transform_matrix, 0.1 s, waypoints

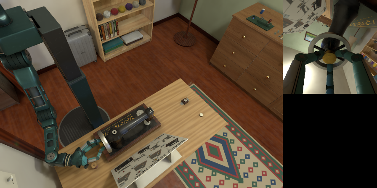R -30 500 199, -100 4 1, -4 -99 12, 36, tips 0 -26 152, 23 13 152, -23 13 153. Base. Camera -30 830 1113, -35 -42 -84, -79 61 3
matrix: -0.010 -0.040 -0.999 -0.030 -0.119 -0.992 0.040 0.500 -0.993 0.119 0.005 0.199; gripper: 0.036; thumb: 0.000 -0.026 0.152; index: 0.023 0.013 0.152; middle: -0.023 0.013 0.153
base: 0.000 0.000 0.000

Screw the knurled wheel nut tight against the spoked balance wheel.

matrix: -0.013 -0.037 -0.999 -0.030 -0.328 -0.944 0.040 0.499 -0.945 0.328 0.000 0.199; gripper: 0.016; thumb: 0.000 -0.007 0.143; index: 0.000 0.000 0.139; middle: 0.001 0.000 0.139
